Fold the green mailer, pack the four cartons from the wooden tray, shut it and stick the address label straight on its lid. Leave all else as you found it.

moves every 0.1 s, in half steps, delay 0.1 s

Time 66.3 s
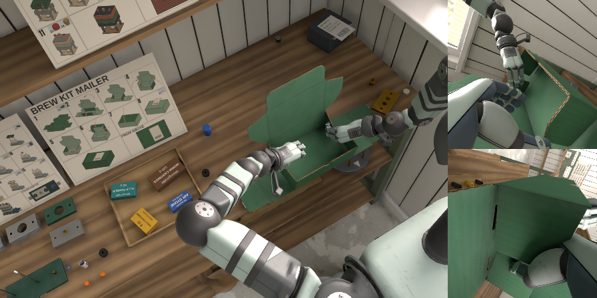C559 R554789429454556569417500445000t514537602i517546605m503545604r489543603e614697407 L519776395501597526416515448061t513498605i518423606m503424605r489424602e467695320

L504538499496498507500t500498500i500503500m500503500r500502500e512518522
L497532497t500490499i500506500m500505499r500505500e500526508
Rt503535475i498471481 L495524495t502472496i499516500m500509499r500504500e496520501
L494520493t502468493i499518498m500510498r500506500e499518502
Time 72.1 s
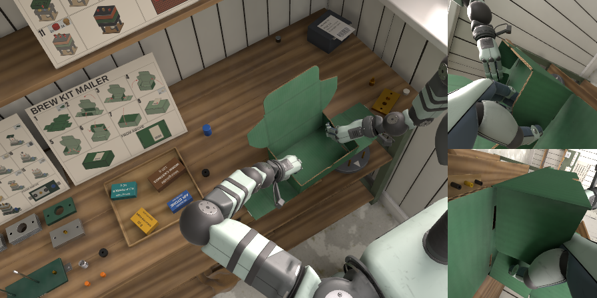C559 R554789429454556569417500445000t512534603i518545605m503546605r489545604e614697407 L518786391497597523416510447027t513480604i518441605m504441605r489440602e466700321

L491428475504494491500t500504500i500496500m500496500r500496500
Rt502513495m501497498 L485454460508490483500t500502500i500499500m500498500r500498500
L479474450513486478500t500504500i500496500m500496500r500496500
L477488444514484474500t500501500i500499500m500499500r500499500
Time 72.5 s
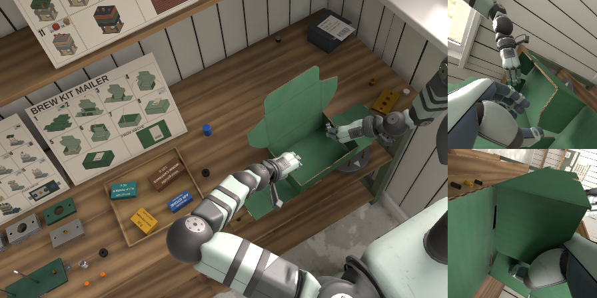C559 R554789429454556569417500445000t513534603i518545605m503546604r489545604e614697407 L516773385504596528420520443032t513483604i517438605m504438605r489438602e462693310

Rm500499500 L477494442513484472500t500504500i500496500m500496500r500496500
L477498442516484473500t500501500i500499500m500499500r500499500e475554397
L478510440516482475500t500505500i500496500m500496500r500496500
L477524438517480477500t500501500i500499500m500499500r500499500
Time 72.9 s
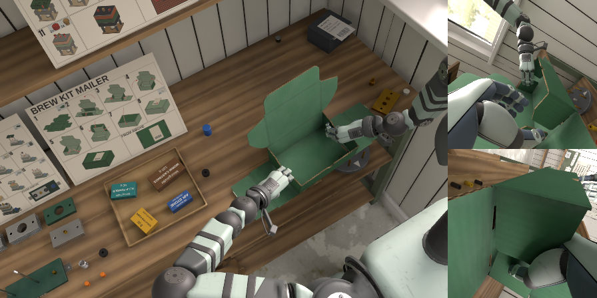C559 R554789429454556569417500445000t513534603i518545605m504546605r489545604e614697407 L510772372519590540435542437038t512486604i517435605m504435605r489435602e455702288

L477538438517478479500t500505500i500496500m500496500r500496500
L477548436517478479500t500501500i500499500m500499500r500499500
L475550434517478479500t500504500i500496500m500496500r500496500
L475550434518476481500t500501500i500499500m500499500r500499500
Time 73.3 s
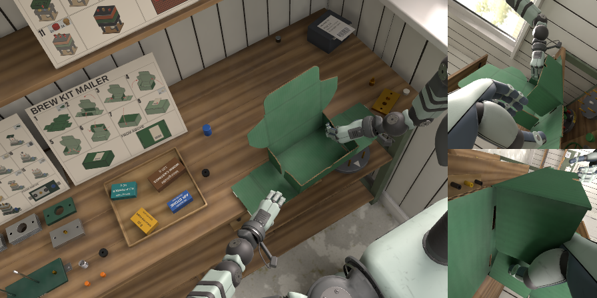C559 R554789429454556569417500445000t513534603i518545605m504546605r489545604e614698407 L505780359525579555454560435044t512489604i517432605m504432605r489432602e455714269

L475552434518476481500t500504500i500496500m500496500r500496500
L476554438518478483500t500501500i500499500m500499500r500499500
L482562455515482486500t500505500i500496500m500496500r500496500
L489574474512486491500t500507500i500493500m500494500r500493500
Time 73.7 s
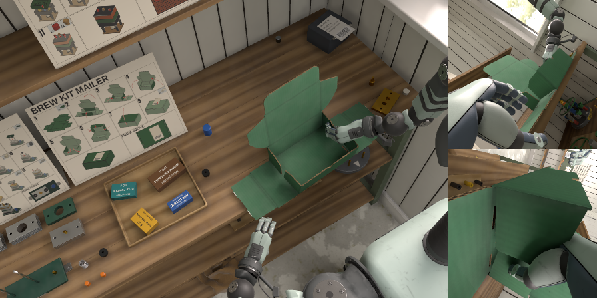C559 R554789429454556569417500445000t513534603i518545605m504546605r489545604e614698407 L499792345525568569475574437050t512492605i518429605m504429605r489429602e457723265

L495586495509490496500t500508500i500492500m500492500r500492500e526596545
Rt503514494m500500501 L500588506505492497500e536596528
L502556508e527562509
Le509520502
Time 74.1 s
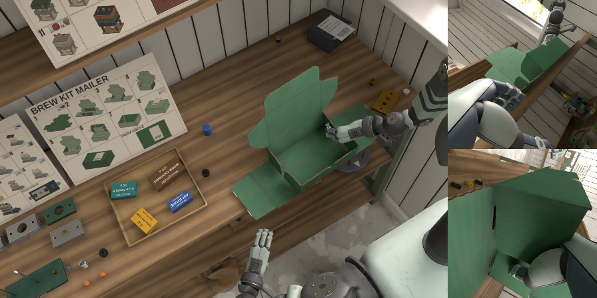C559 R554789429454556569417500445000t513534603i518545605m504546605r489545604e614698407 L498810344523562575483578440065t512499605i518422606m504422605r489421603e462743273

Rt502513495m500497498r500498499 L500500500501498502500
hold
Rm500498499 L502500501
hold
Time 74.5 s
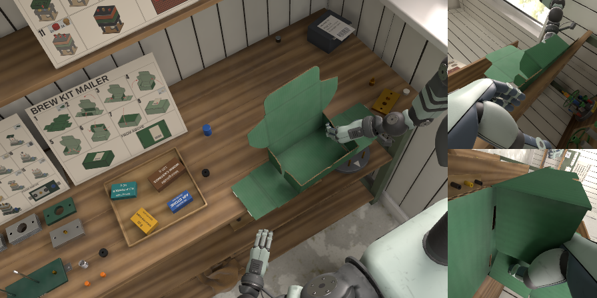C559 R554789429454556569417500445000t513534603i518545605m503546605r489545604e614698407 L498810344522562576483579441066t512500605i518421606m504421605r489421603e464746273

R504510499500500500500
R504512499495500497500
R506512498495498495500
R506512498495498495500t503514494m500500499
